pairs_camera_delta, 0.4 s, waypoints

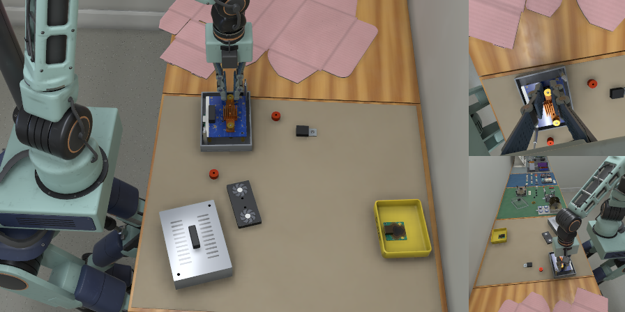R -10 -147 1451, 1 56 83, 100 -3 1, 14. Base. Camera 1176, -1 -57 -82

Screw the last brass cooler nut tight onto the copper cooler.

position x=+6 y=+2 z=-1 rotation rx=+0.5 ry=+25.9 rz=+37.9 grip=-14 | base forward=-1 left=+0 turn_left=+0.0
